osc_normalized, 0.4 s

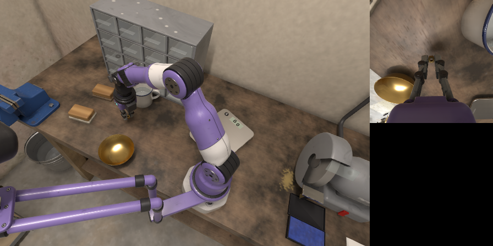R 332 181 927, 11 3 -99, 34 -94 1, 12. Camera -132 191 1525, 51 -28 -82, -34 -93 11

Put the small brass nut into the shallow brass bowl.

[-0.477, 0.242, 0.119, 0.005, 0.008, 0.346, 1.00]
